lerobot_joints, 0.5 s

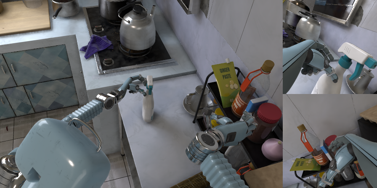R joints -35 109 53 133 -132 70 -20, 499 -351 506, 78 46 -43, 43 -89 -16, 108, tips 16 23 126, 25 155 127, 7 155 127, -11 156 122, -28 156 103. L joints 51 23 -34 48 62 -9 50, 778 53 204, 26 -86 -44, -96 -26 -6, 55, tips 16 -50 128, 25 -121 128, 7 -122 127, -10 -63 66, -21 -61 58. Torso joints 458. Camera -143 -274 1236, 63 23 -74, 37 -93 2
{"right_j1.pos": -34.8, "right_j2.pos": 108.7, "right_j3.pos": 53.0, "right_j4.pos": 132.8, "right_j5.pos": -132.0, "right_j6.pos": 70.4, "right_j7.pos": -20.0, "right_grip.pos": 100, "right_thumb_x.pos": 16.1, "right_thumb_y.pos": 22.8, "right_thumb_z.pos": 126.3, "right_index_x.pos": 24.9, "right_index_y.pos": 155.3, "right_index_z.pos": 127.3, "right_middle_x.pos": 6.5, "right_middle_y.pos": 155.1, "right_middle_z.pos": 127.3, "right_ring_x.pos": -11.4, "right_ring_y.pos": 155.8, "right_ring_z.pos": 122.5, "right_little_x.pos": -28.0, "right_little_y.pos": 155.9, "right_little_z.pos": 103.0, "left_j1.pos": 51.2, "left_j2.pos": 22.9, "left_j3.pos": -34.2, "left_j4.pos": 48.2, "left_j5.pos": 61.8, "left_j6.pos": -8.6, "left_j7.pos": 49.9, "left_grip.pos": 51, "left_thumb_x.pos": 16.2, "left_thumb_y.pos": -50.1, "left_thumb_z.pos": 127.8, "left_index_x.pos": 25.1, "left_index_y.pos": -121.5, "left_index_z.pos": 127.6, "left_middle_x.pos": 6.7, "left_middle_y.pos": -121.6, "left_middle_z.pos": 126.8, "left_ring_x.pos": -9.5, "left_ring_y.pos": -63.1, "left_ring_z.pos": 66.1, "left_little_x.pos": -21.2, "left_little_y.pos": -61.0, "left_little_z.pos": 58.5, "t1.pos": 458.3}

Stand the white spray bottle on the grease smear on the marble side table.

{"right_j1.pos": -34.7, "right_j2.pos": 108.7, "right_j3.pos": 53.0, "right_j4.pos": 132.8, "right_j5.pos": -132.0, "right_j6.pos": 70.5, "right_j7.pos": -20.0, "right_grip.pos": 100, "right_thumb_x.pos": 16.1, "right_thumb_y.pos": 22.8, "right_thumb_z.pos": 126.3, "right_index_x.pos": 24.9, "right_index_y.pos": 155.3, "right_index_z.pos": 127.3, "right_middle_x.pos": 6.6, "right_middle_y.pos": 155.1, "right_middle_z.pos": 127.3, "right_ring_x.pos": -11.4, "right_ring_y.pos": 155.8, "right_ring_z.pos": 122.5, "right_little_x.pos": -28.0, "right_little_y.pos": 155.9, "right_little_z.pos": 103.0, "left_j1.pos": 42.5, "left_j2.pos": 31.0, "left_j3.pos": -27.0, "left_j4.pos": 64.6, "left_j5.pos": 56.0, "left_j6.pos": -16.3, "left_j7.pos": 54.8, "left_grip.pos": 45, "left_thumb_x.pos": 16.3, "left_thumb_y.pos": -56.5, "left_thumb_z.pos": 127.8, "left_index_x.pos": 25.2, "left_index_y.pos": -121.8, "left_index_z.pos": 127.6, "left_middle_x.pos": 6.7, "left_middle_y.pos": -122.0, "left_middle_z.pos": 126.9, "left_ring_x.pos": -9.4, "left_ring_y.pos": -63.1, "left_ring_z.pos": 71.3, "left_little_x.pos": -19.9, "left_little_y.pos": -60.8, "left_little_z.pos": 62.2, "t1.pos": 458.3}
